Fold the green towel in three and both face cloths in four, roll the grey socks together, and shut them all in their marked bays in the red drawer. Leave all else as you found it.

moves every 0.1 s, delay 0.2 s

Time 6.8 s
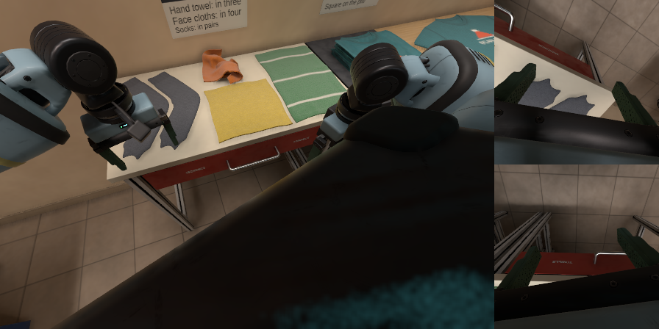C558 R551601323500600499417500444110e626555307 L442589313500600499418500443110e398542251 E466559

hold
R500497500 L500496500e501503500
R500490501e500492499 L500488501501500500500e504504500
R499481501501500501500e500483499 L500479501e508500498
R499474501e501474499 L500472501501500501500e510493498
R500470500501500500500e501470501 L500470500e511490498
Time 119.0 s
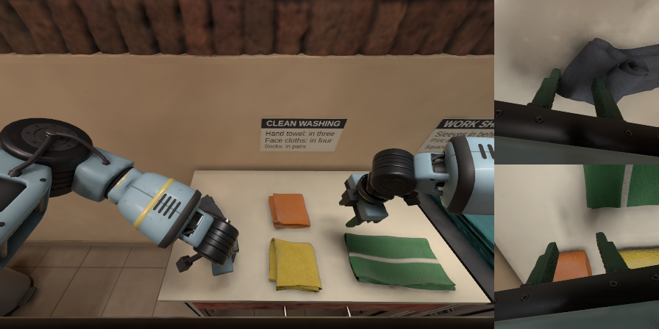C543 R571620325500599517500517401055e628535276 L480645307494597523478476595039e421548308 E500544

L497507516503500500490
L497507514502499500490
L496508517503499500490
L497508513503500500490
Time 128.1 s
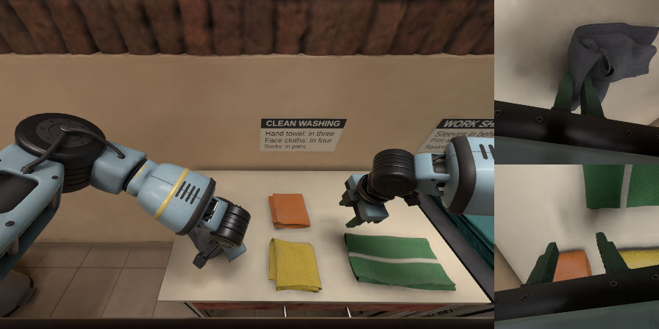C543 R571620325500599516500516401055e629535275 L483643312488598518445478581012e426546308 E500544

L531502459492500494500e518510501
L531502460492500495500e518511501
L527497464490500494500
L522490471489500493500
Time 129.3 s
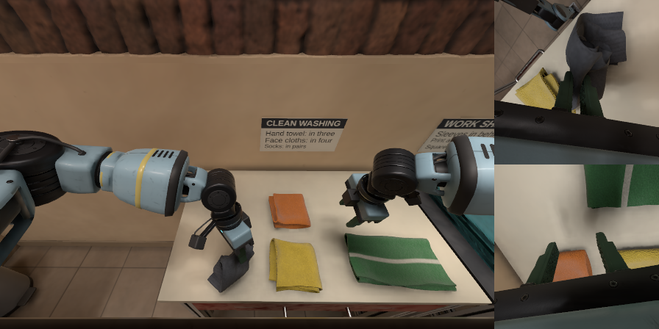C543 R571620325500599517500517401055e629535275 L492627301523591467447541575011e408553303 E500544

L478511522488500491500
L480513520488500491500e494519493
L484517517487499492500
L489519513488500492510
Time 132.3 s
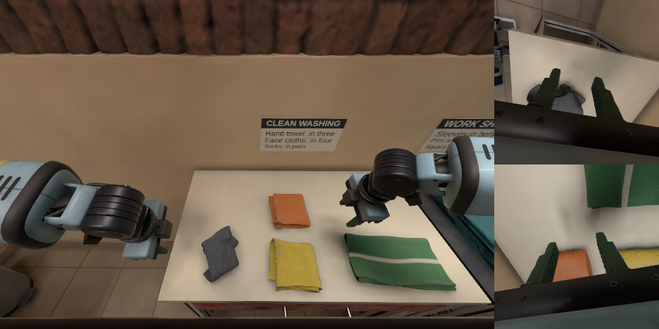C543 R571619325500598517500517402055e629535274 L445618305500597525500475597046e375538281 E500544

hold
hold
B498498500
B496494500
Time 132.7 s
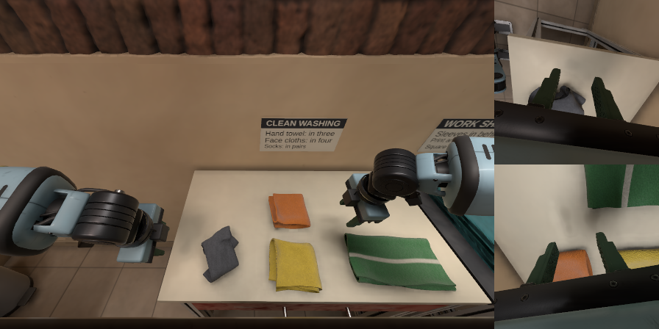C543 R571619325500598517500517402055e629535274 L444618305500596526500474596046e373539279 E500544

B493490500
B490486500
B487482500
B485478500
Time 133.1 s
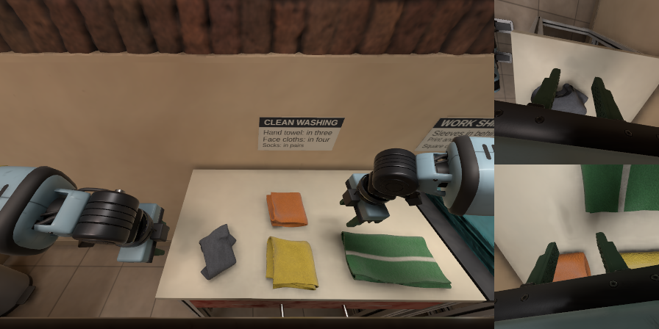C543 R571619325501599517500517401055e628535275 L445618305500597526500474597046e372539280 E500544

B483474499
B481471499
B478469500
B477467500
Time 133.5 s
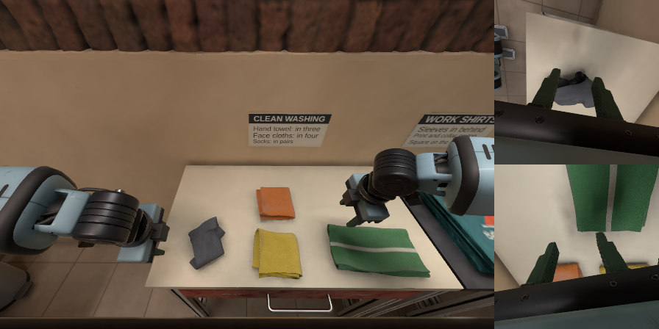C543 R571619325501598517500517402055e629535274 L444618305500597526500474597046e373539279 E500544

B476465499
B475464499
B473463500
B473462500
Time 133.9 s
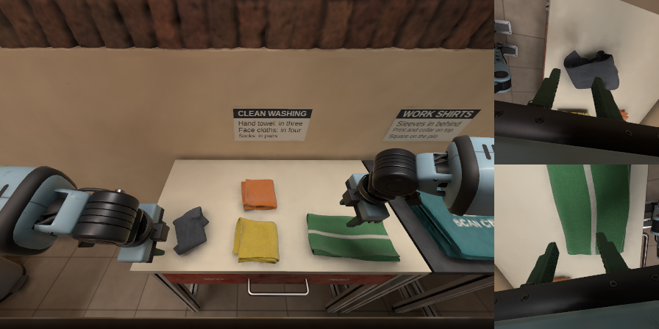C543 R571619325500598517500517402055e629535274 L444618305500597526500474597046e373539279 E500544

B473461500
B474462499
B475463499
B475464499
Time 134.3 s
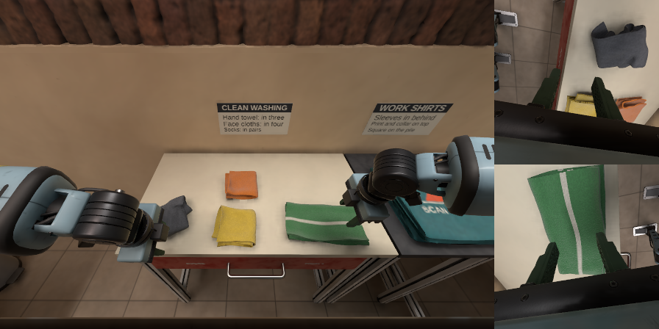C543 R571619325500598517500517402055e627535276 L444618305500596526500474596046e371539281 E500544

B476466500
L500500500 B478469500
B480471500
B482473500
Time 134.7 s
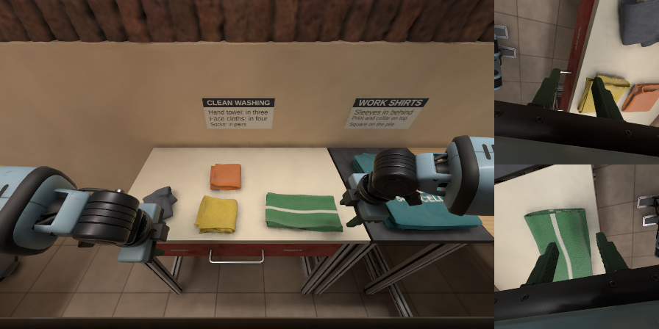C543 R571619325500598517500517402055e629535275 L444618305500596526500474596046e373539280 E500544

B484477500
B486481499
B489484499
B492488500
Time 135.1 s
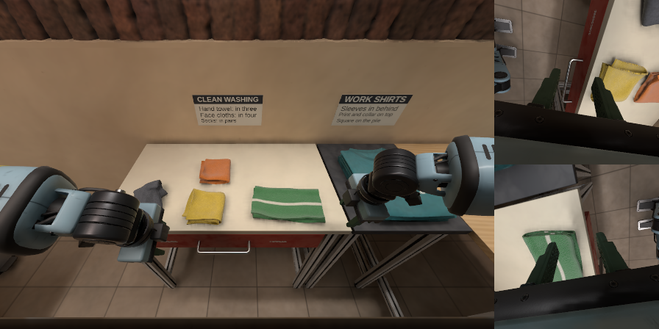C543 R570620325500598517500517402055e627535275 L444618305500597526500474597046e372539280 E500544

B495492500
hold
hold
hold
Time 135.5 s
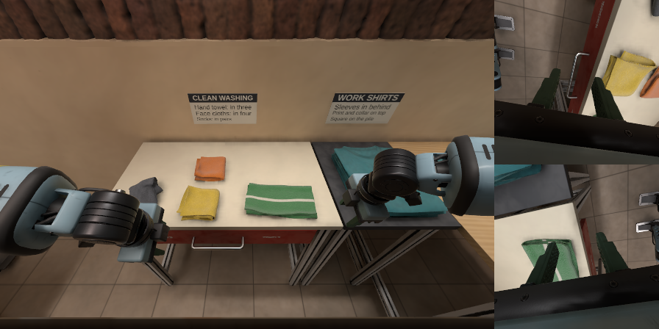C543 R571619325500598517500517402055e628535275 L444618305500596526500474596046e372539280 E500544

L508522504506500500500
L517544508511500500500
L521554508513500499500
L520553509514500499500e526546518
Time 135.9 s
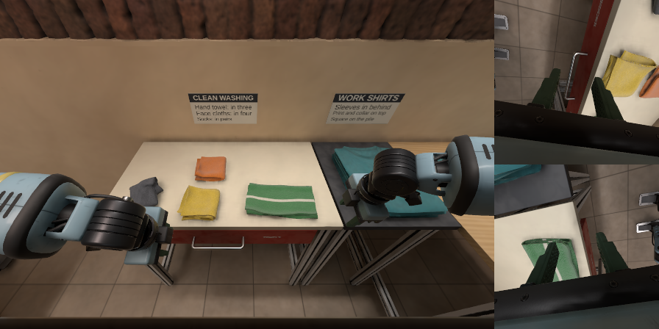C543 R571619325500598517500517402055e629535275 L447624307500595532500468595046e375541281 E500544

L520553508514500499500e529547515
L519552509514500499500e529547510
L516546511511500499500e524540505
L511538513507501499500e519529502
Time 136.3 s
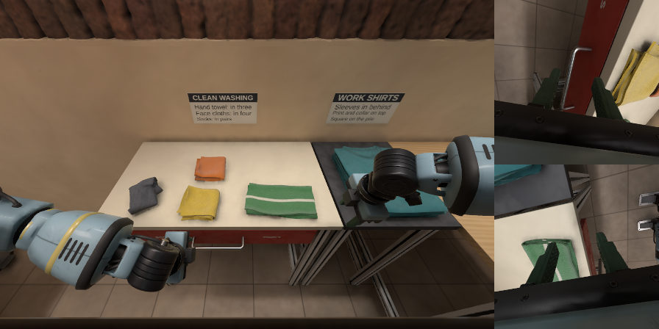C543 R571619325500598517500517402055e629535274 L455647310500587550500450587046e386560290 E500544

L505531515e513518501
L501528516501500500500e510513500
L501525517e510511500
L501523516500500500460e509509501
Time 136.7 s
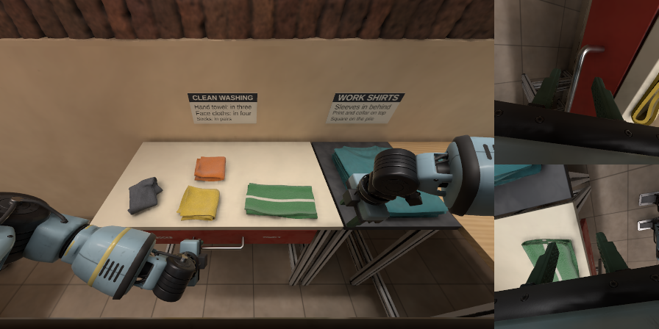C543 R571619325500598517500517402055e629535274 L458663316500582557500443582046e394573291 E500544

L501514509500500500460
L500505503500500500460
L500499501500500500470
hold
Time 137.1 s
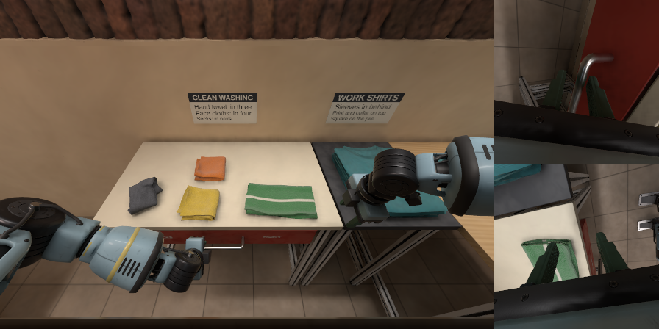C543 R571619325500598517500517402055e629535274 L458671322500582557500443582017e398577291 E500544

hold
hold
hold
L499502484495500500500
L499502468491500500500e491503493
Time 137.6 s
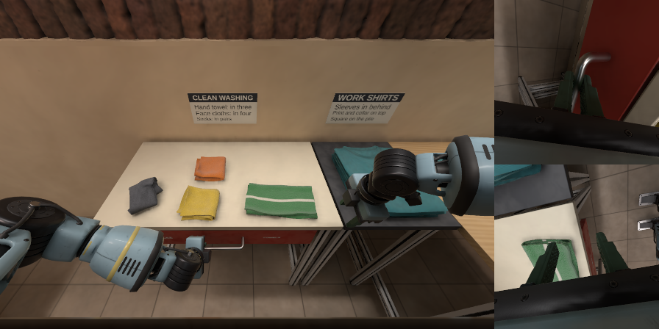C543 R571619325500598517500517402055e629535274 L458670322500582558500442582012e398577292 E500544

L499502453486501500500e487507488
L499503446484501500500e489505490
L498503441482501501500e493502494
L498503440481501502500e496502496
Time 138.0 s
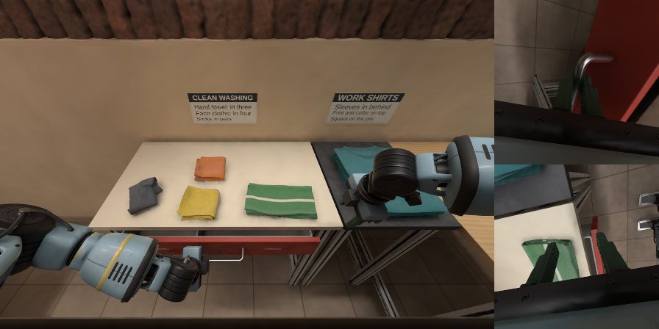C543 R571619325500598517500517402055e629535274 L459670306501590544499456590012e394579288 E500544

L498503440480501502500e497503497
L497503440480501501500e498504497
L497503439479501501500e499505497
L497503440480501502500e500506496
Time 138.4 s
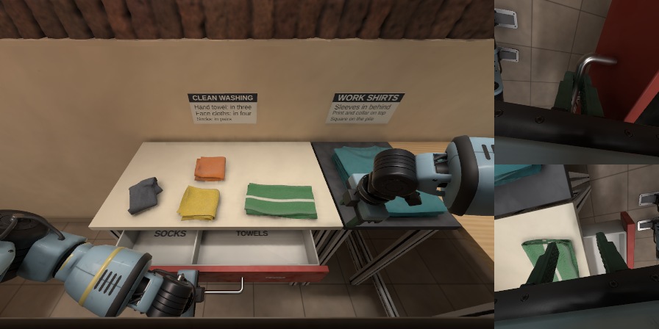C543 R571620325500599517500517401055e629535274 L459671285501597523499477597012e392580286 E500544

L497502443481502502500e501507496
L497502449483502501500e501507496
L497502459487502501500e501507497
L496501470491501501510
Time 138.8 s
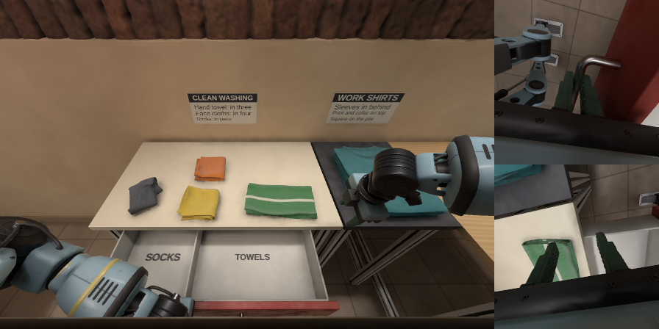C543 R571619325500598517500517402055e629535274 L459671262501600497499503600012e392582285 E500544

L496500482494501501506
L499498494497501501516
L500497498
L501497500499501500500
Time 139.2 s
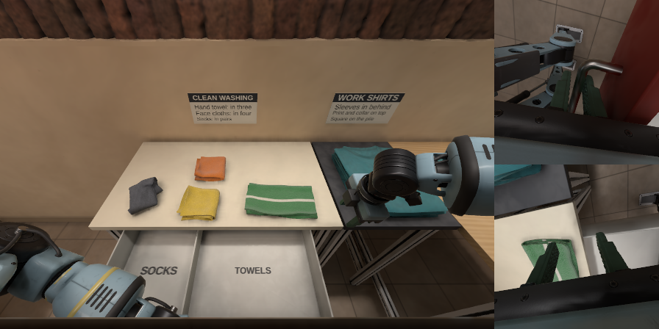C543 R571619325500598517500517402055e629535274 L458671252500599485500515599024e392584283 E500544

L500498501
hold
L500500500
hold
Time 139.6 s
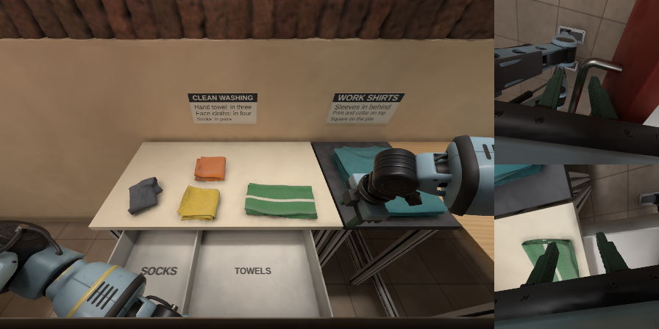C543 R571619325500598517500517402055e629535274 L458670252500599485500515599036e392584284 E500544

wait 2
L500482501494500500500
L500463504489500501500
L500452511487500501500
R497501501500501500500 L497451518488500501505
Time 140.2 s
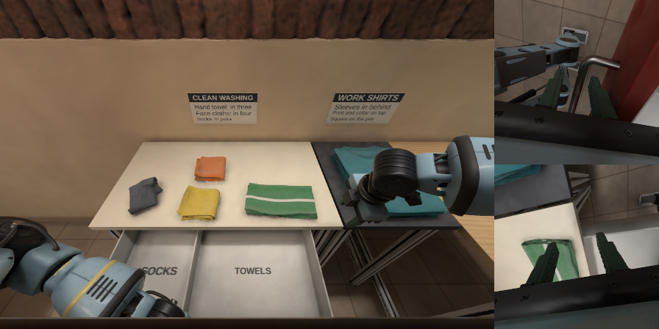C543 R571619325500598517500517402055e629535274 L458662253500597477500523597036e391579286 E500544

R487502505499506501500 L488456529493499500500e482458503
R476503509499511502500 L479465538499498500511e475459494
R468503512499514502500 L471474544503497500500
R463504513498516502500 L467480546506496501507
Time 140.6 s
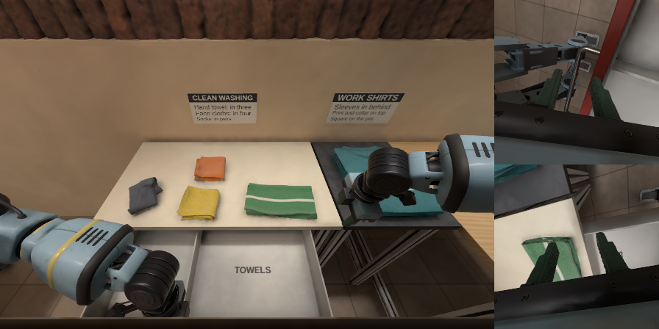C543 R565620327500599517491517402055e625535279 L454644264500595467499533595049e383561287 E500544

R461505514498517502500 L465482546508496501500
R461505515498517502500e466503528 L465482547509496501507
R462504515498517503500e466503525 L465482547509496501500
R462504514499517503500e466505522 L465482547508497501508
